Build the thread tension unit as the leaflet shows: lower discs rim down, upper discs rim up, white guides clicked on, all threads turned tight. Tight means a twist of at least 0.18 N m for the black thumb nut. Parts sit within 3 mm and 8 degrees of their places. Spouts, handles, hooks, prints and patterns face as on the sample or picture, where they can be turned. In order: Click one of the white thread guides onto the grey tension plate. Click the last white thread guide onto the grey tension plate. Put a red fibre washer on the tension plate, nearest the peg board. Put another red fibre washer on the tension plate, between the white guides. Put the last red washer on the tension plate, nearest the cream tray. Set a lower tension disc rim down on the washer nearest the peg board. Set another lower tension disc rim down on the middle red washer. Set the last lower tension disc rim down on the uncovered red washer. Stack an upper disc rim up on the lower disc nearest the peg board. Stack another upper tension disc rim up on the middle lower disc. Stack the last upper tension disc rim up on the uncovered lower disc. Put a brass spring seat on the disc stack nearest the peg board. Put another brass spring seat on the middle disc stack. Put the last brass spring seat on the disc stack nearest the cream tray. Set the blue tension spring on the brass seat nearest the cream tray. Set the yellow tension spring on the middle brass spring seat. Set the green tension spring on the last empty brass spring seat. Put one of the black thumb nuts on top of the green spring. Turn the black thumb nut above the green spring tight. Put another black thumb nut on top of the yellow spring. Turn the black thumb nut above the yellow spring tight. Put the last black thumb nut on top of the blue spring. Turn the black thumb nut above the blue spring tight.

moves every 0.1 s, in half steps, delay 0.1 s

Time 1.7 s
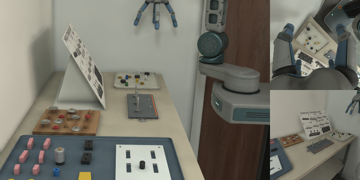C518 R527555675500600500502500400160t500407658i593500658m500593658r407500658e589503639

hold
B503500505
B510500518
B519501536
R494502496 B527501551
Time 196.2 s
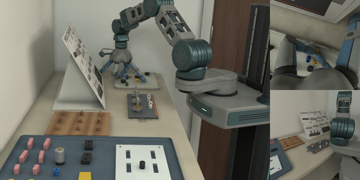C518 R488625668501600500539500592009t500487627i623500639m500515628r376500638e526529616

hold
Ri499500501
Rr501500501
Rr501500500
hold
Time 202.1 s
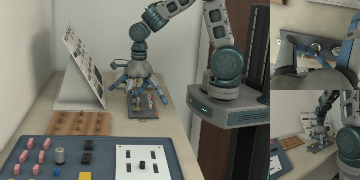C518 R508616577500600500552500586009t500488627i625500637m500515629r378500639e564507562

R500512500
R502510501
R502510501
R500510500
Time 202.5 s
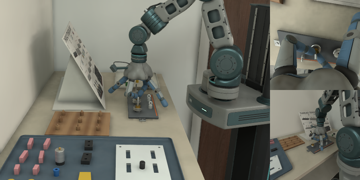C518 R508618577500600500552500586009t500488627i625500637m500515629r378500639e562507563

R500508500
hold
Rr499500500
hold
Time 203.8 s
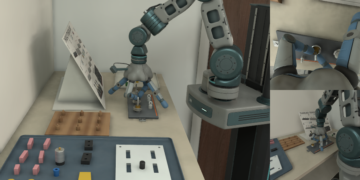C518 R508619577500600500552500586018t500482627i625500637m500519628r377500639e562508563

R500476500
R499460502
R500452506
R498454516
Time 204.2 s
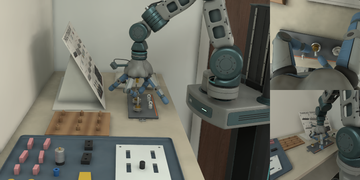C518 R508614577500600500552500586031t500475627i624500638m500525628r376500638e565507562

R497464531500498500500
R495478545500494500500
R494488557501490498500
R493496574501484498500
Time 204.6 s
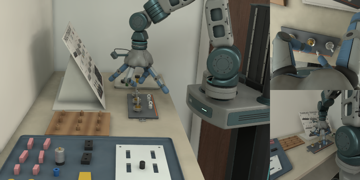C518 R508606583500600500550501587031t500475627i624500638m500525628r376500638e567505563

R491502590499476497500
R491508603499470497500
R491510609501468498500
R490510611501466498500
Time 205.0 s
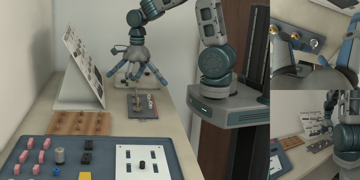C518 R506606602501600499535500594031t500475627i624500638m500525628r376500638e559506569

R489510613501464498500e453524560
R489510615501464498500
R489510613501464498500
R488510612501466498500
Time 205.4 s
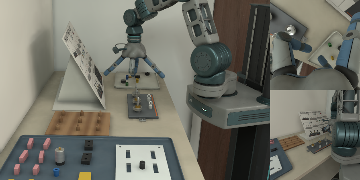C518 R504608626503600499509501600031t500475627i624500638m500525628r376500638e549511582

R488510612503466499500
R490510611502464501500
R490510611503464499500
R490510607503470499500
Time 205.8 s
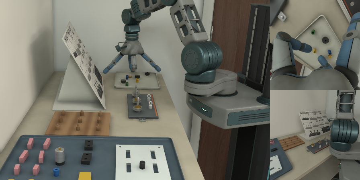C518 R502610650504600500483501599031t500475627i624500638m500525628r376500638e539516597

R490508592502478501500
R493506572502488501500e480530550
R495504549
R497502527502498501500
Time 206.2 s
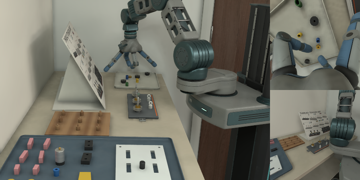C518 R500612670505600501467500594031t500475627i624500638m500525628r376500638e532523611

R500500511
hold
hold
hold
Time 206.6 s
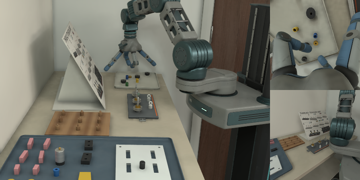C518 R499612674505600502466500594031t500475627i624500638m500525628r376500638e531524614

hold
R500502500
R498508499
R498512499
R500512500
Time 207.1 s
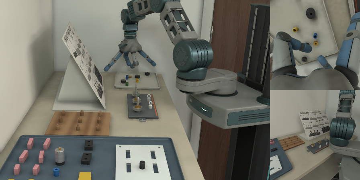C518 R499613673505600502466500594031t500475627i624500638m500525628r376500638e531524614

R500510500
R500512500
R501512498
R501512498
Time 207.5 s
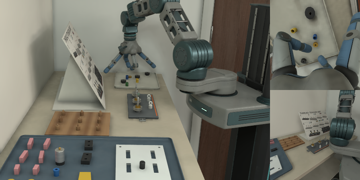C518 R499616674505600502466500594031t500475627i624500638m500525628r376500638e531525614

R500512500
R500512500
R500510500
R500510500
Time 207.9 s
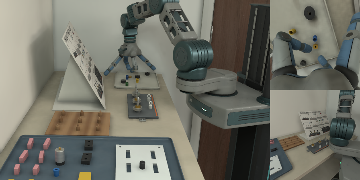C518 R499618673505600502466500594031t500475627i624500638m500525628r376500638e531526615

R500512500
R500512500
R500512500
R500512500
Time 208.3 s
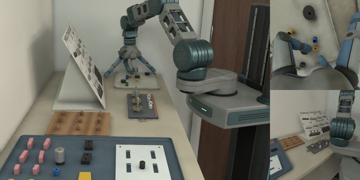C518 R499621673505600502466500594031t500475627i624500638m500525628r376500638e530527615

R500510500
R500510500
R500512500
R500512500
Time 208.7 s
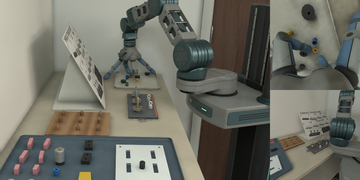C518 R499623673505600502466500594031t500475627i624500638m500525628r376500638e530528616

R500512500i501500499
R500510500i501500499
hold
hold
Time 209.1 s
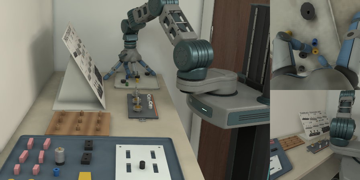C518 R499625674503600502466499594031t500475627i626500636m500525628r376500638e530528617

Ri499500501
Ri498500502
hold
Ri497500502
Ri497500503
Rt500503500i496500504m500496500
Rt500505500i497500503m500495500
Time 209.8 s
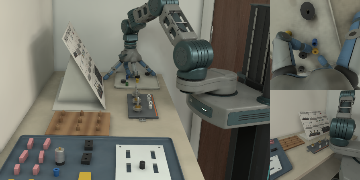C518 R499625674503600502466499594031t500475627i627500635m500525628r376500638e530528617

Rm500495500
Rt500505500i498500502m500495500
Rt500505500m500495500
Rt500505500m500495500
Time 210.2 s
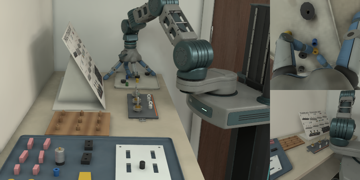C518 R499625674503600502466499594021t500480627i626500636m500520628r376500638e530528617

Rt500505500m500495500
Rt500505500m500495500
Rt500505500m500495500
Rt500501499m500498498
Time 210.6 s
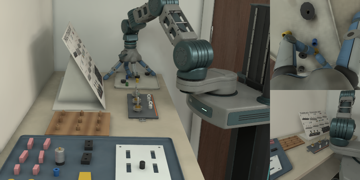C518 R499625674503600502466499594010t500486628i626500636m500515628r376500638e530528617

R501506498499500496500t500502497i496500504m500496496r504500503
Rt500503495i493500507m500493493r507500506
Rt500504495
Rt500505496m500493494r507500505
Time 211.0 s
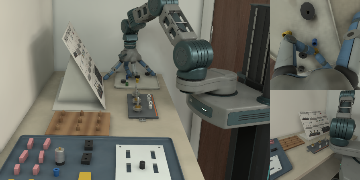C518 R499625673503600501466500594010t500486628i626500636m500515628r378500640e530528617

Ri493500507r507500505
Rr507500505
Rr507500505
hold
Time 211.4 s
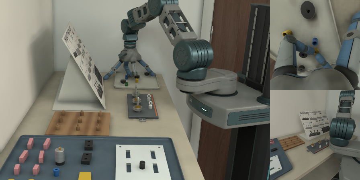C518 R499624673504600502466500594010t500486628i625500637m500515628r381500642e530528617

Rt500504497i499500500m500495496r494500495
R501508498r494500495
hold
Rr495500495
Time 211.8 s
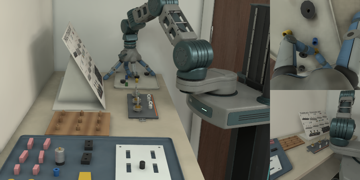C518 R499625673503600501466500594010t500486628i626500636m500515628r377500639e530528617

Ri497500503
hold
Ri496500504m500497498r499500499
hold
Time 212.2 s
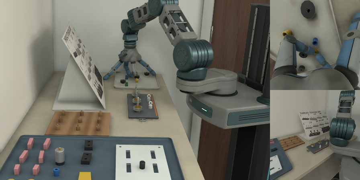C518 R499625673503600501466500594010t500486628i626500636m500515628r375500636e530528617

hold
hold
R500500500
R501492498
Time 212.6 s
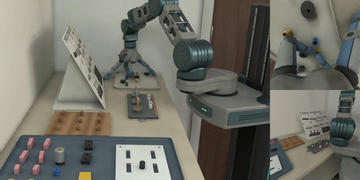C518 R499625673503600501466500594010t500487627i626500637m500515629r374500636e530528617

R503480491
R505470480i501500499r500500501
R509468463
R513472445501502498500
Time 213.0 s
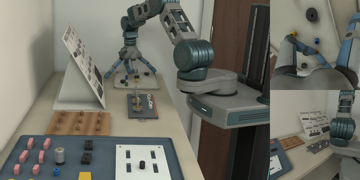C518 R500620671504600502466500594009t500488626i623500639m500516630r374500636e531526614

R516476425500508500500r498500498
R519476411500518500500
R518476402499532502500m500495496
R515476399497542501500
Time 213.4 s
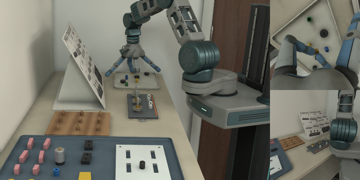C518 R503615654504600502475499597009t500488626i625500637m500516630r373500635e537519602

R513478398497548501500
R508478399499548502500
R507478398499548502500
R505480396499548502500
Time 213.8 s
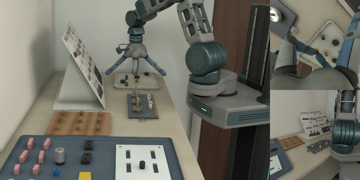C518 R506610632503600501509499600009t500488626i625500637m500516630r372500634e546511587

R505480398499550502500
R505482398499548504500
R503486408499540502500
R501492420499532502500
